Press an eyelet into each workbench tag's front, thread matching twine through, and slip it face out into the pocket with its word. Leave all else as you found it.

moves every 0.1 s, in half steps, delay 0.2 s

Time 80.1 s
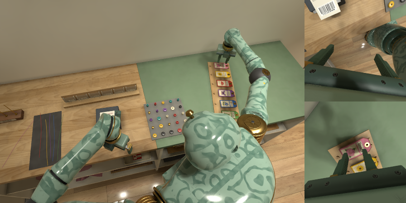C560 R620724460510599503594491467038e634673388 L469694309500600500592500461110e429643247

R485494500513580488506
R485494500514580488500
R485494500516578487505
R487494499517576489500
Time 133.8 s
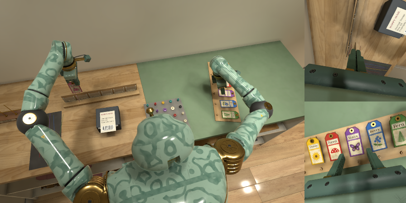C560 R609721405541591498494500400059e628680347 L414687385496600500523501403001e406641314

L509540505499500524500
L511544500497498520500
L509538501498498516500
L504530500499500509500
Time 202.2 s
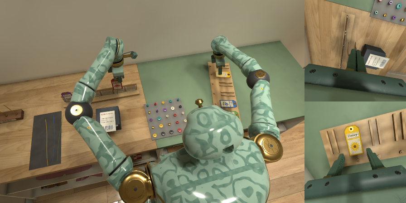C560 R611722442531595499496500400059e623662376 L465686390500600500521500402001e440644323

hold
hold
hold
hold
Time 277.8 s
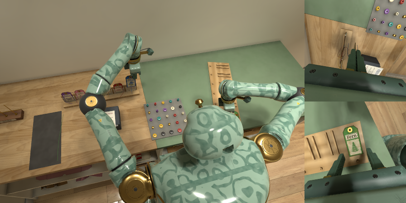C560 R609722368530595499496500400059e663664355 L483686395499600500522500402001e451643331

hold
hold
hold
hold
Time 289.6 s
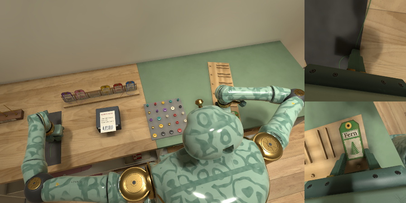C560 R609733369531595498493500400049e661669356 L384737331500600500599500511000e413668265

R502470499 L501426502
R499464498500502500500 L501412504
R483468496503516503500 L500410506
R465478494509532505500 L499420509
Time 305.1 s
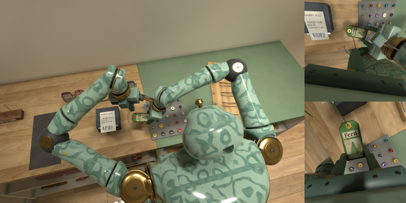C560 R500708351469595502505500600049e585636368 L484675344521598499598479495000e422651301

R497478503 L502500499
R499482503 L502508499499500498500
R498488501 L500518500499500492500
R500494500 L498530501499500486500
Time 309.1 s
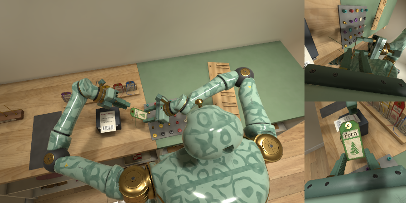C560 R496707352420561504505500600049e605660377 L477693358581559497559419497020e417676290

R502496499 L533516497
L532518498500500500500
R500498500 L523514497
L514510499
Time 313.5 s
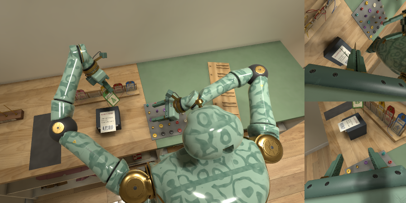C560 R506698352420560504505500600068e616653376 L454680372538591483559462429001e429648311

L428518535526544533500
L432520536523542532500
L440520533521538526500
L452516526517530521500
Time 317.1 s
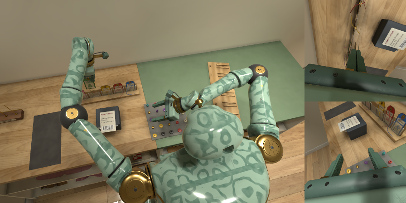C560 R506698352420560504505500600068e616653376 L431688392489599500522503403001e437645320

L511544500498498522500
L509538501498498516500
L505528502499500509500
L501520504500500504500
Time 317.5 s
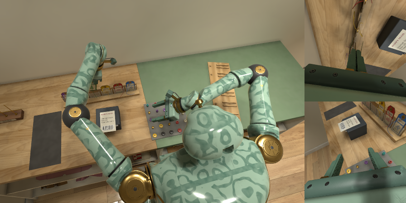C560 R506698351420560504505500600068e616653376 L433697393474597499522505403001e438648322

L499516507
L499516507
L501520502
L504516500501500497500
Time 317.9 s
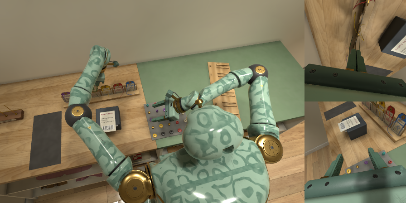C560 R506698351420560504505500600068e616653376 L433701395472596499522505403001e438650323

L507508501502500495500
L502500499503502486500
L493496499504502479500
L488498498504502477500
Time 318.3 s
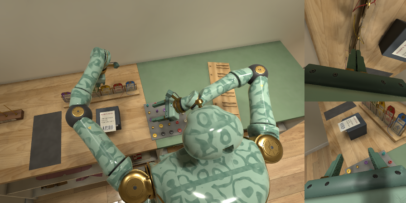C560 R506698351420560504505500600068e616653376 L433704395476597500522505403001e437652323

L488500498502502478500
L490504497501500480500
L490506497500500485500
L495506498501500491500
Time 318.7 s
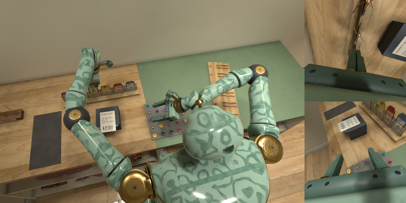C560 R506698351420560504505500600068e616653376 L431704395493600501522503403001e436654321

L497502499
hold
hold
hold
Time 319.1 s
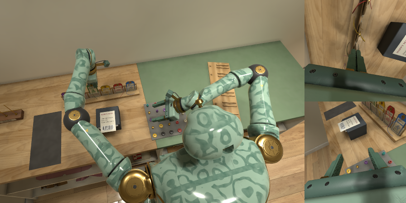C560 R506698351420560504505500600068e616653376 L430705394497600501522502403001e435655321

L498502501499500498500
L497510499499500496500
L497520499499500496500
L496528500500500496500
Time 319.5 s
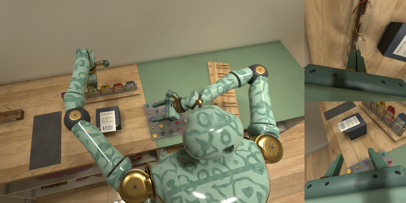C560 R506698351420560504505500600068e616653376 L429706395498600501522501403001e436655322

L497530499
L499526498499500498500
L502520499
L502512499
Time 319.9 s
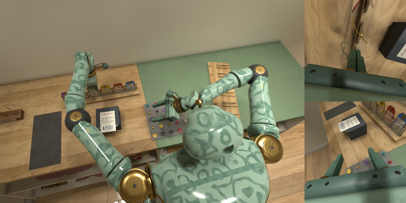C560 R506698351420560504505500600068e616653376 L429712395500600500522500403001e435659322

L500506500
L499502498
hold
hold
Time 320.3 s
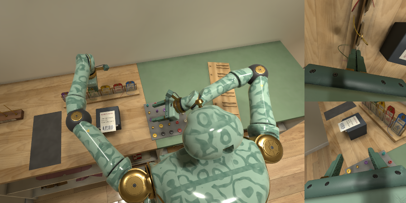C560 R506698351420560504505500600068e616653376 L429714395500600500522500403001e436660322

hold
hold
hold
L500500500500500500514
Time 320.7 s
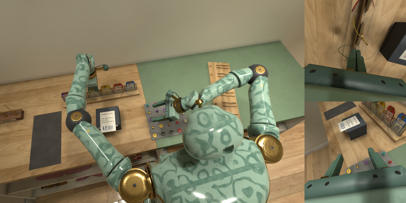C560 R506698351420560504505500600068e616653376 L429714395500600500522500403001e435660322

hold
hold
L501490497
L501478497
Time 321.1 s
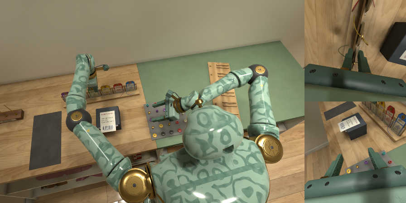C560 R506698352420560504505500600068e616653376 L429714395500600500522500403015e436660322

L501462497
L502450499
L501446497
L501446493500500500519
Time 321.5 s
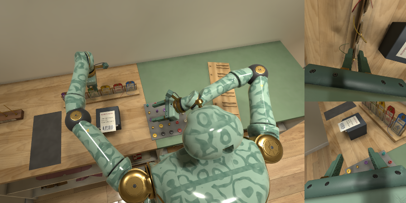C560 R506698351420560504505500600068e616653376 L429707394500600500522500403015e436656322

L509448468
L520452436500500500522
L523458413
L525462406500500500508
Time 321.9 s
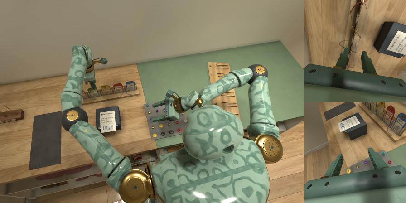C560 R506698352420560504505500600068e616653376 L431697388500600500522500403052e431650316

L524470419
L517480441
L510490466
L505496485
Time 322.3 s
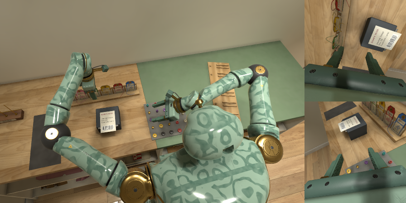C560 R506698351420560504505500600068e616653376 L435690372499600501522501403060e423648301

hold
hold
hold
hold
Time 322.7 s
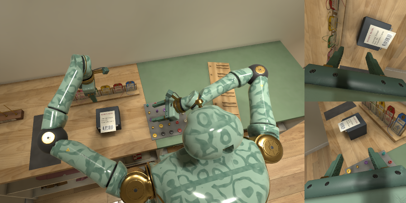C560 R506698352420560504505500600068e616653376 L436690370500600500522500403060e422648300

L500498500
hold
hold
hold
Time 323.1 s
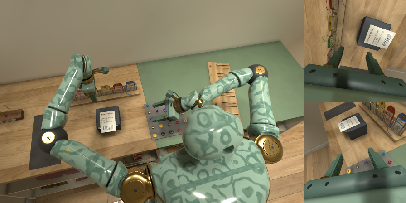C560 R506698351420560504505500600068e616653376 L436690371500600500522500403060e422648300

hold
hold
hold
hold
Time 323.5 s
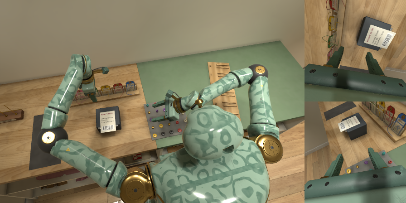C560 R506698351420560504505500600068e616653376 L436690371500600500522500403060e422648300

done
